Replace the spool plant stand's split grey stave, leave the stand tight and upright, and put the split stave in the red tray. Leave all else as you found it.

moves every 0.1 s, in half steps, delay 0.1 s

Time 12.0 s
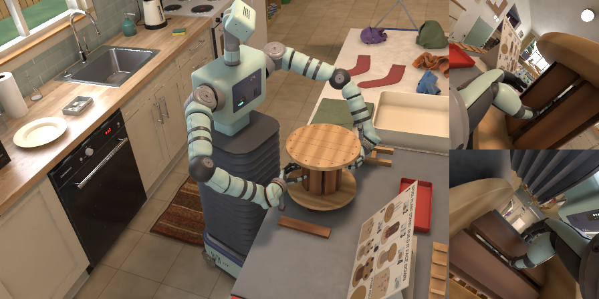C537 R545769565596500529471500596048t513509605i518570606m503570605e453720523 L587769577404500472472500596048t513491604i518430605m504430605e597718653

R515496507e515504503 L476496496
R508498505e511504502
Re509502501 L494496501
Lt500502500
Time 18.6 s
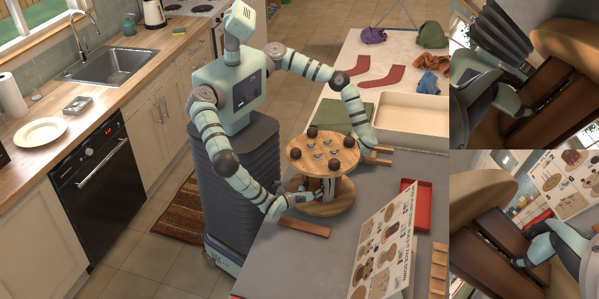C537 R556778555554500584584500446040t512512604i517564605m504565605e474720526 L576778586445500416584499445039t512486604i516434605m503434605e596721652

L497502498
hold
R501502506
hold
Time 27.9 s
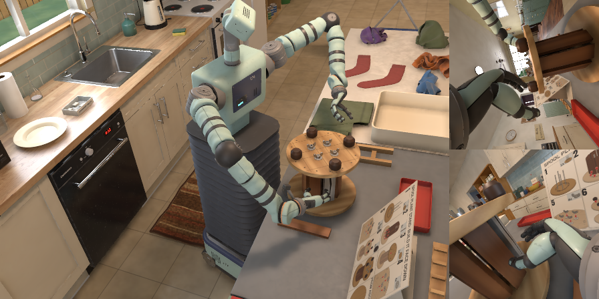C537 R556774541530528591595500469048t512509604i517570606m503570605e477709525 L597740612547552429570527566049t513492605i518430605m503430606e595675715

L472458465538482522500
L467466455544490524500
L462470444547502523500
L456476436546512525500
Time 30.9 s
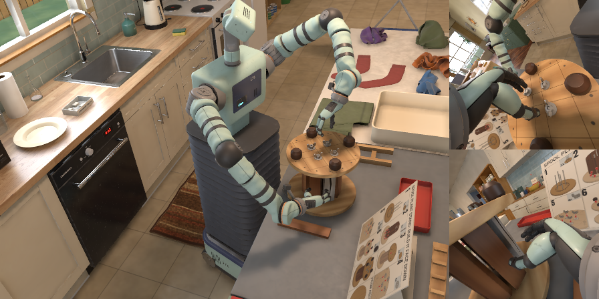C537 R557774541529528592595500470048t512509604i517570606m503570605e478709525 L570730578501600500579500562049t513492605i518430605m504430606e585652655

B504465544
B505457554
B506450563
B507446569
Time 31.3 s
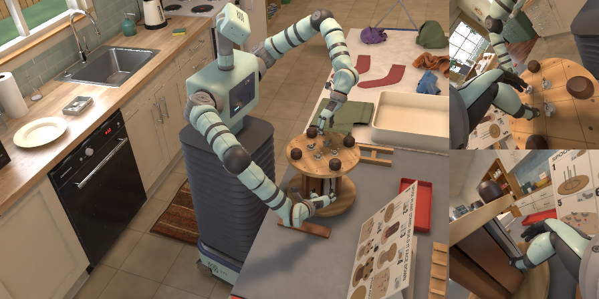C537 R562774539515528595599500485048t512509604i517570606m503570605e489709509 L569730578501600500568500573049t513492605i518430605m504430606e571653656

B507444571
B507444571
B507446568
B506451561
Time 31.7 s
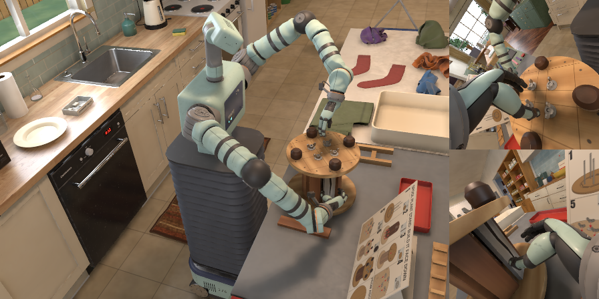C537 R571774538494528596600500507048t512509604i517570606m503570605e506709493 L569730577501600500551500586049t513492605i518430605m504430606e554653654

B505458552
B503467542
R499496509498500499500 B502478529
B501488514
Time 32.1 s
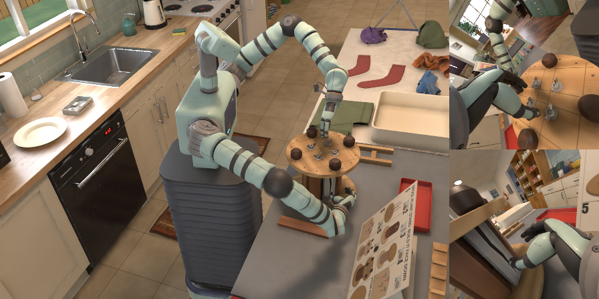C537 R576775537480527594598500520048t512509604i517570606m503570605e516709486 L570730576501600500538499592049t513492605i518430605m504430606e545653652

hold
hold
L496496502
hold
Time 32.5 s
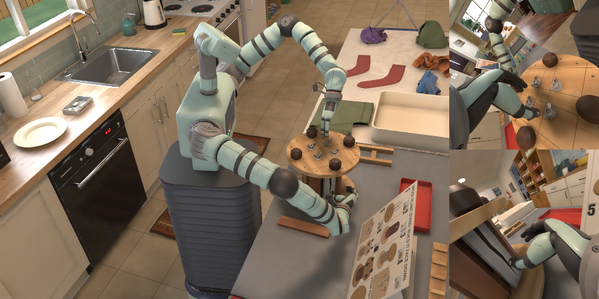C537 R577774539478528593597500523048t512509604i517570606m503570605e518709484 L570730577501600500536500593049t513492605i518430605m504430606e543652651

hold
hold
hold
hold
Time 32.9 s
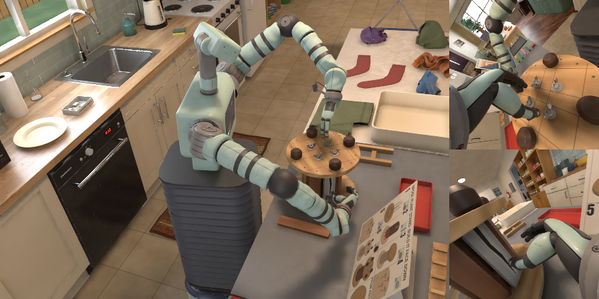C537 R577774538478528594597500523048t512509604i517570606m503570605e518709484 L570730576501600500536499593049t513492605i518430605m504430606e543652651

R495496504
R482500512
R470502524
R473502535
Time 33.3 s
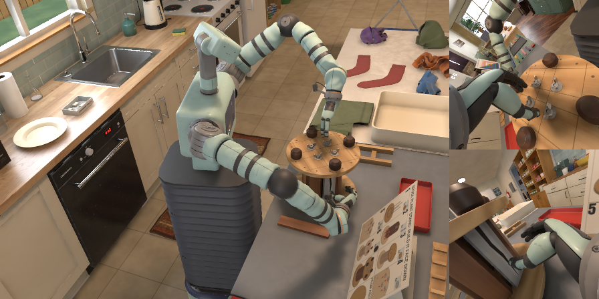C537 R575775540478528594597500523048t512509604i517570606m503570605e517708483 L570730577501600500536500593049t513492605i518430605m504430606e543652651

R481498545
R488496545
R491498537
R491498528
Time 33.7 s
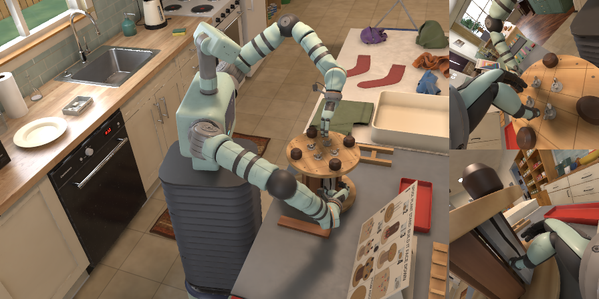C537 R571775548479528594597500522048t512509604i517570606m503570605e517708483 L569730577501600500536500593049t513492605i518430605m504430606e543652651

R493496522
R494496513
hold
Ri501501500
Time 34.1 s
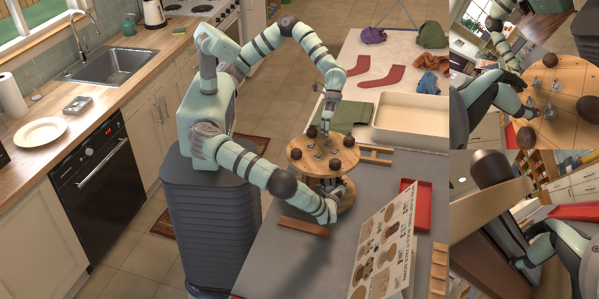C537 R570775552478528594597500523047t512510604i517569605m503570605e517709483 L570730576501600500536499593049t513492605i518430605m504430606e543652651

hold
Rt501502501i501498500m500497500
R498498506t501505500i500495500m500495500
R497498508m500495500
R497496508t500499500i500501500m500495500
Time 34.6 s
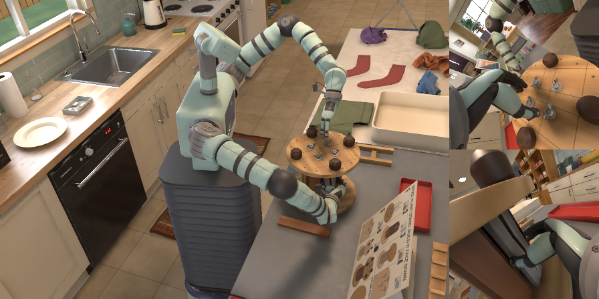C537 R570775552478528594597500523043t512511604i518566606m503567606e517709483 L570730576501600500536499593049t513492605i518430605m504430606e543652651

Rt501513498i500491499m500496499
Rt503528493i499482496m500491497
Rt504540486i499475493m500487496
Rt504538487
Rt504539486i500474492m501486496
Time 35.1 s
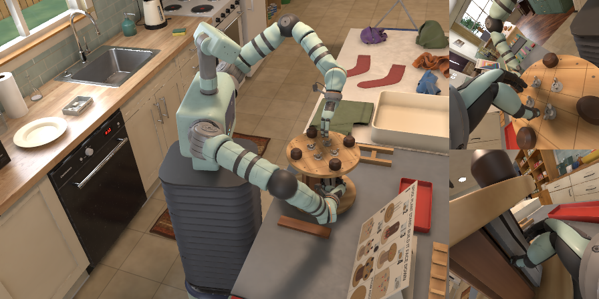C537 R570775552478528594597500523040t512513604i517565605m503566605e517709483 L569730576501600500536499593049t513492605i518430605m504430606e543652651

hold
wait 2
R497496505 Lt513493500i500492499m500497500
Lt535476495i501476495m500487501
Lt545456482i503463487m500466497
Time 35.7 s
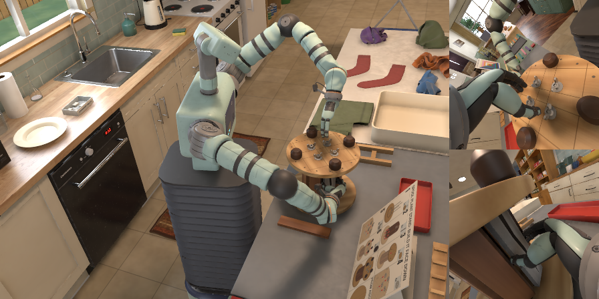C537 R570775552478528594597500523040t512513604i519565605m504566605e517709483 L570730576501600500536499593049t527485605i518421604m503426606e543652651

Lt532442467i504459478m500453487
Lt500440461i503477485m500461484
Lt487459471i502489491
Lt487481486i501496496m500491492
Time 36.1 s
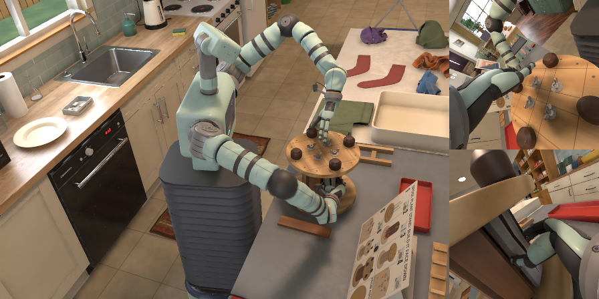C537 R570775552478528594597500523040t512513604i519565605m504566605e517709483 L570730576501600500536499593029t559424569i522384587m503380594e543652651

Lt495498500i497506506m500501500
Lt498512508i492532520m499531514
Lt492524512i492559523m500573504
Lt482534508i496566512m502579474
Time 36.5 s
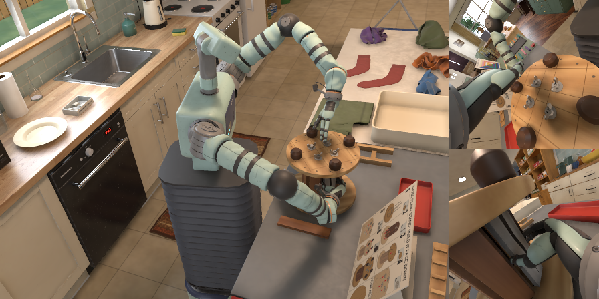C537 R570775552478528594597500523040t512513604i519565605m504566605e517709483 L570730576501600500536499593001t546424571i515411604m502410605e543652651

Lt472538497i499545502m503553458
hold
Lt488515495
Lt495505498m500501496
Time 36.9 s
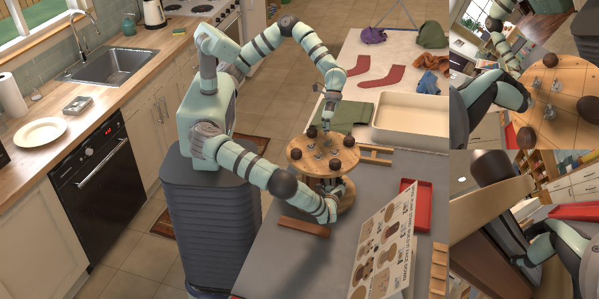C537 R570775552478528594597500523040t512513604i519565605m504566605e517709483 L570730576501600500536499593000t520460569i514455606m505463564e543652651

L497502508t497503499i500503499
R497500505 L497524527t498502499i500504499
R497502505 L499546545499500502500
R497504505 L500550540
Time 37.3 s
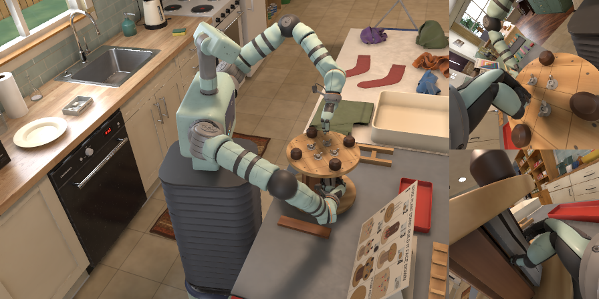C537 R570776552478528594597500523040t513513604i519565605m504566605e517709483 L569734580501600500536500593000t518463568i514458605m505463562e544653652

R498506503 L499542523
R498506503 L499534509i500501500
R498508503 L499528502
L499516502
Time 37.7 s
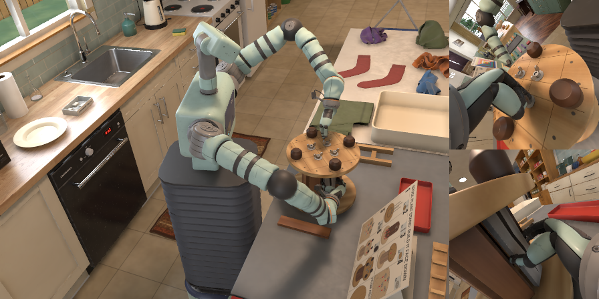C537 R570776552478527594597499523040t515513604i520565605m504565605e517710484 L570745584500600500536500593000t518463567i514460605m505463562e548660655

hold
hold
R497506505499500502500
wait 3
L496496495
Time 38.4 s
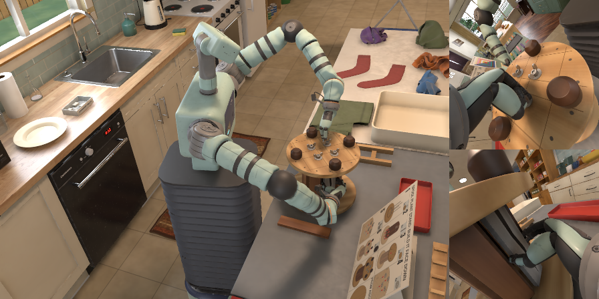C537 R570776552478527594597500523040t515513604i520565605m504565605e518710484 L570745584500600500536500593000t518463567i514460605m505463562e548660655

L493496488
L494498487
L499498487
L501496487
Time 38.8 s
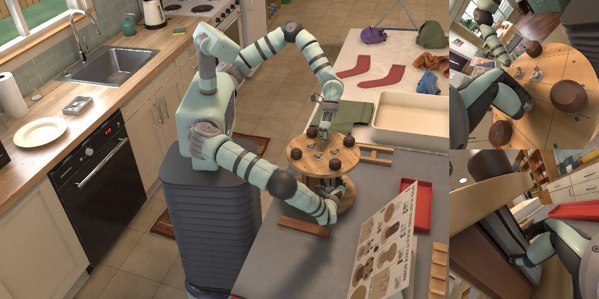C537 R570776552478527594597500523040t515513604i520565605m504565605e518710484 L569745581500600500536500593000t518463567i515463604m505463562e548660653

L505496484
L509496487
L510496488i499494502
L513498492
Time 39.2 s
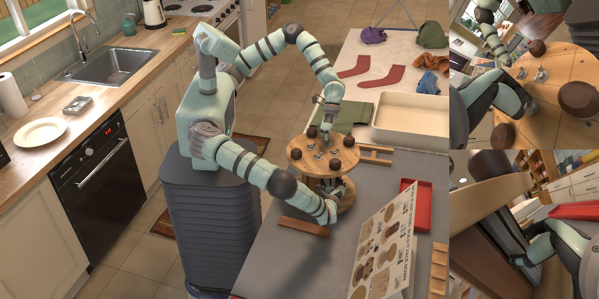C537 R570776552478527594597500523040t515513604i520565605m504565605e518710484 L570745579500600500536500593000t518463567i515464603m505463562e549661650

L516498494
L520498499
L519498503
L512496503i499497501
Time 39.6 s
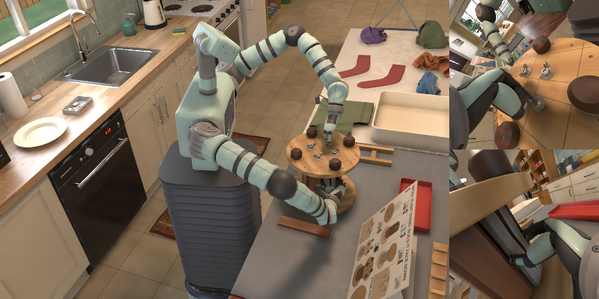C537 R570776552478527594597500523040t515513604i520565605m504565605e518710484 L573745577500600500536500593000t518463567i514458605m505463562e550663649

L505498503
Li500498501
hold
Li500501500
Li500502499
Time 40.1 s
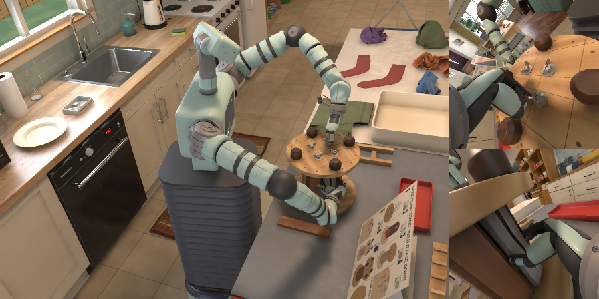C537 R570776552478527594597500523040t515513604i520565605m504565605e518710484 L574745577500600500536500593000t518463567i514455606m505463562e550663649

Li500503499
Li501504499
Rt500539485 Li501505499
Li501506498
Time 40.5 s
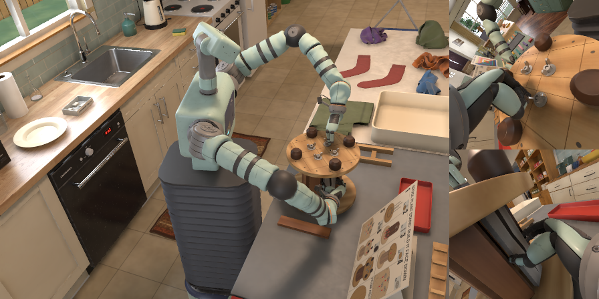C537 R570776552478527594597500523040t515513604i520565605m504565605e518710484 L574745577500600500536500593000t518463567i514456606m505463562e550663649

L501498506i500504499
L510498511i500504499
L517498521
L512500534i501506498
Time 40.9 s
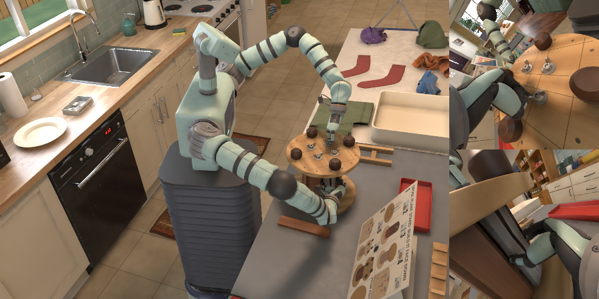C537 R570776552478527594597500523040t515513604i520565605m504565605e518710484 L576745578500600500536500593000t518463567i514457606m505463562e550663649

L499502542i501506498
L480502535
L463500521
L458498499
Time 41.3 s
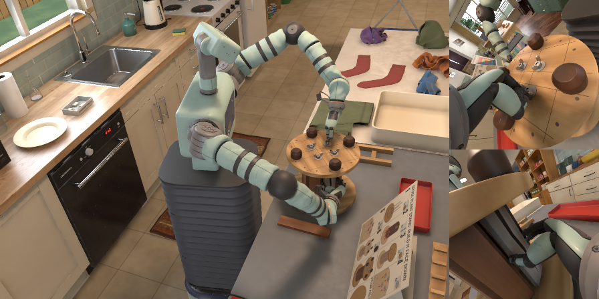C537 R570776552478527594597500523040t515513604i520565605m504565605e517710484 L573746585500600500536500593000t518463567i515463604m505463562e548662656

L465498477i500502499
L485498464i500499500
L507498459
L526498471i499496501
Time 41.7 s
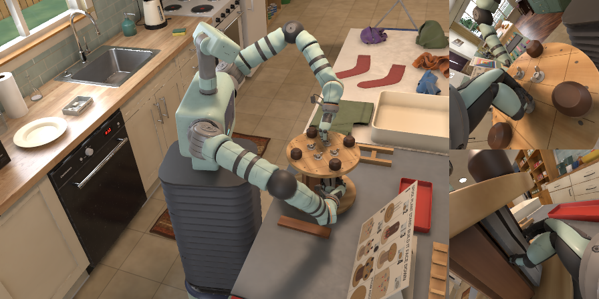C537 R570776552478527594597500523040t515513604i520565605m504565605e518710484 L569746579500600500536500593000t518464568i515465603m505463562e549661651

L538496489i499495502
L540496512i499495502
L531498532i500499500
Rt499539486m500487497 L511500543i499500500
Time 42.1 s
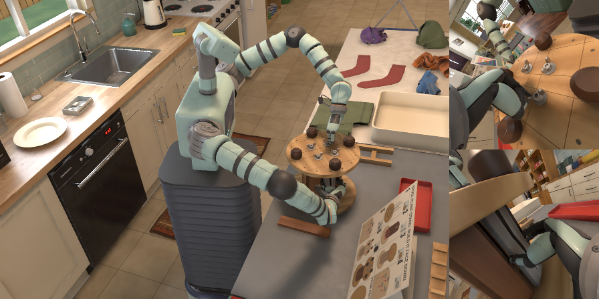C537 R570776552478527594597500523040t515513604i520565605m504565605e518710484 L576745579500600500536500593000t518463567i514457605m505463562e550664650

L488498545i500502499
L470498531i500502499
L459498512
L459498490i500503499
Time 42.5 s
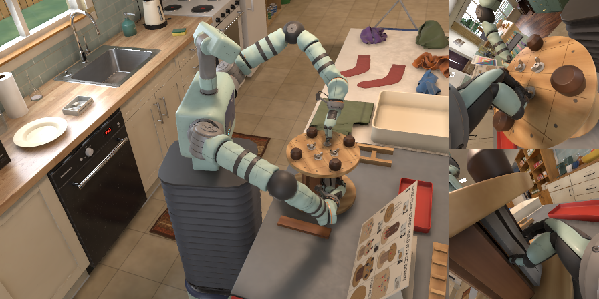C537 R570776552478527594597500523040t515513604i520565605m505565605e518710484 L572745585501600500536500593000t518463567i514459605m505463562e548661656

L469498470i500503499
L492500461
L517500463i500500501
L533498478
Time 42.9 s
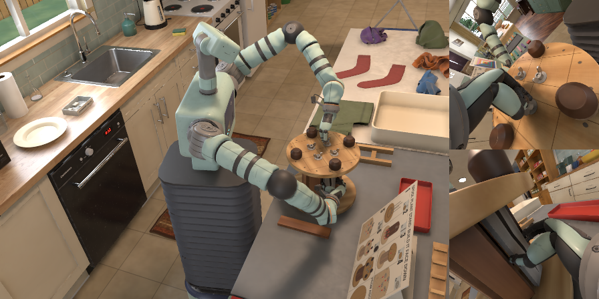C537 R570776552478527594597500523040t514513604i520565605m505565605e518710484 L570745578500600500536500593000t518463567i515465603m505463562e549662650

L542496498i499497501
L537498524i499496501
L523500541i499498500
L499498545
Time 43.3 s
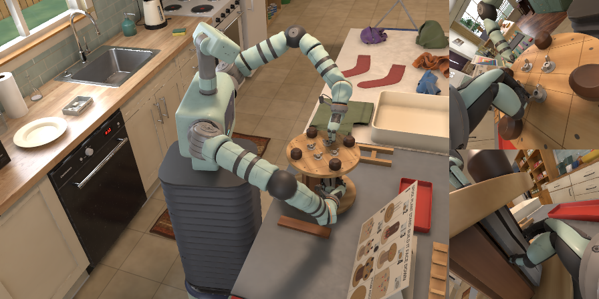C537 R570776552478527594597500523040t514513604i520565605m505565605e518710484 L577745581500600500536500593000t518463567i515460604m505463562e550664651

L477498540i500499500
L463496521
L458498499
L468498477i500499500
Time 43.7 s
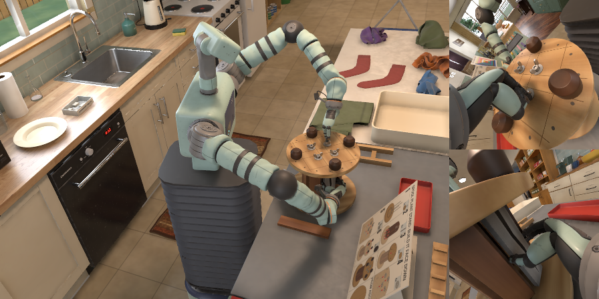C537 R570776552478527594597500523040t514513604i520565605m505565605e518710484 L570745585501600500536500593000t518463567i515462604m505463562e548661656

L483496463i499496501
L506498466i499495502
L524498475i498493502
L520498487
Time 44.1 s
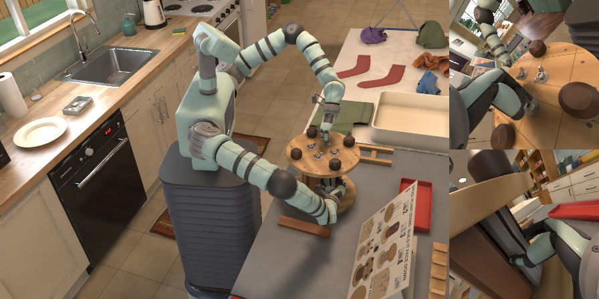C537 R570776552478527594597500523040t514513604i520565605m505566605e518710484 L571745578500600500536500593000t518463567i515462604m505463562e549662650

Li499495501
Li499495501
hold
Li499495502
Li499494502
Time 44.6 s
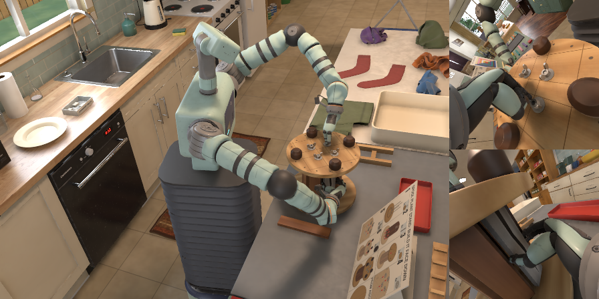C537 R570776552478527594597500523040t514513604i520565605m505565605e518710484 L572745577500600500536500593000t518463567i514460605m505463562e549662650

Li499496501
hold
hold
Li500502499
Li500503499
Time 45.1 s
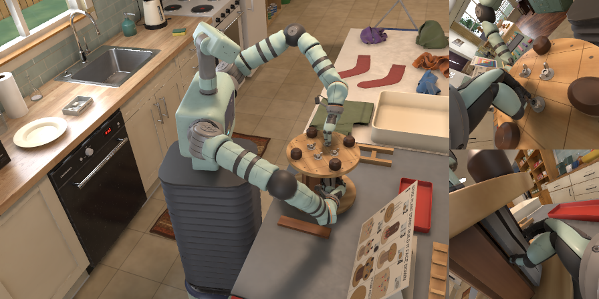C537 R570776552478527594597500523040t514513604i520565605m505565605e518710484 L572745577500600500536500593000t518463567i514457605m505463562e549662650

L502498501i500501500
Li500501500
Li500502499
Li500501500
hold
L501496503
L495482504i500502499
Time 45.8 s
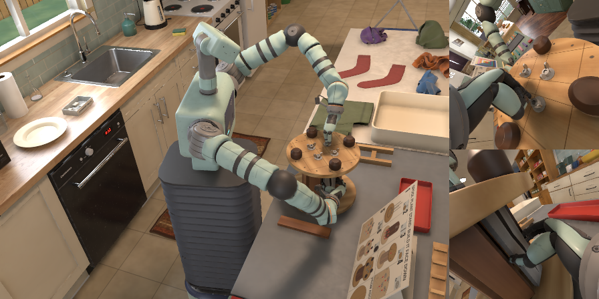C537 R570776552478527594597500523040t514513604i520565605m505565605e518710484 L572745577500600500536500593000t518463567i514457606m505463562e549662649

L484470506
L456470509i500502499
L430478512i500503499
L424492515
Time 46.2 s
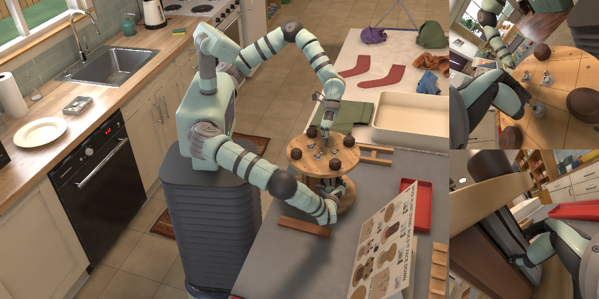C537 R570776552478527594597500523040t514513604i520565605m505565605e518710484 L565740578501600500536500593000t518463567i514459604m505463562e545655653

L432510513
L459526509
L488530504i500499500
L499520502
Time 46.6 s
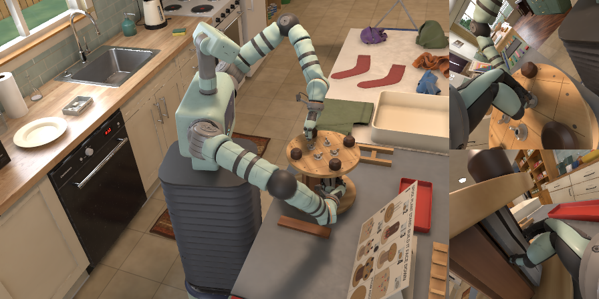C537 R570776552478527594597500523040t514513604i520565605m505566605e518710484 L553743580501600500536500593000t518463567i515462604m505463562e545655654

Li500500501
Li500501500
hold
Li500501500
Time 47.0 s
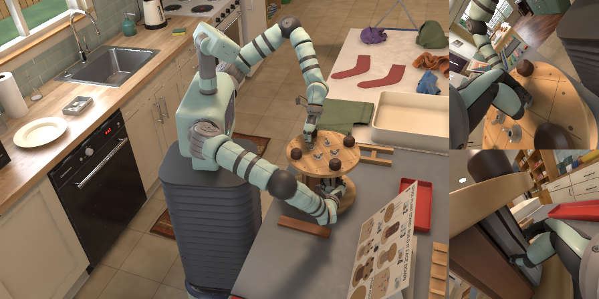C537 R570776552478527594597500523040t514513604i520565605m505565605e518710484 L553745580500600500536500593000t518463567i515461604m505463562e545655654

Li500499501
Li500498501
hold
hold
L494498494
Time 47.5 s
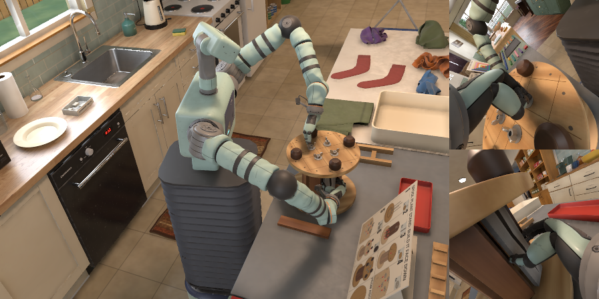C537 R570776552478527594597500523040t514513604i520565605m505565605e518710484 L553745580500600500536500593000t518463567i515460605m505463562e545655654

L490498486
L493498486
L500498486
L504496486i499497501
